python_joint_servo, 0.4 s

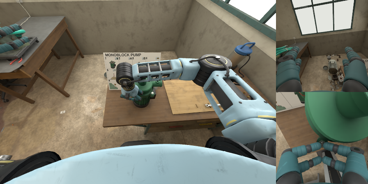R joints 82 15 -94 104 -104 91 17, 390 8 194, 9 -9 -99, -29 -95 6, 3, tips 19 -9 110, 19 10 110, -19 7 109, -19 -8 109. L joints -7 47 47 137 -128 60 -83, 477 426 527, 100 4 -7, 3 -99 -14, 112, tips 19 66 131, 19 -66 131, -19 -66 131, -19 66 131. Torso joints 768. Base. Camera 122 -3 675, 53 -4 -84, -8 -100 0
right.servo_j([1.430, 0.253, -1.634, 1.810, -1.817, 1.595, 0.294])
right.gripper.move(0.003)
right.move_thumb(0.019, -0.009, 0.110)
right.move_index(0.019, 0.010, 0.110)
right.move_middle(-0.019, 0.007, 0.109)
right.move_ring(-0.019, -0.008, 0.109)
left.servo_j([-0.124, 0.825, 0.820, 2.392, -2.230, 1.044, -1.451])
left.gripper.move(0.112)
left.move_thumb(0.019, 0.066, 0.131)
left.move_index(0.019, -0.066, 0.131)
left.move_middle(-0.019, -0.066, 0.131)
left.move_ring(-0.019, 0.066, 0.131)
torso.move(0.768)
base.move(0.000, 0.000, 0.000)

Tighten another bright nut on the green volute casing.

right.servo_j([1.407, 0.236, -1.614, 1.786, -1.834, 1.609, 0.598])
right.gripper.move(0.000)
right.move_thumb(0.019, 0.008, 0.093)
right.move_index(0.019, -0.014, 0.082)
right.move_middle(-0.019, -0.014, 0.084)
right.move_ring(-0.019, 0.015, 0.084)
left.servo_j([-0.123, 0.826, 0.819, 2.391, -2.231, 1.044, -1.451])
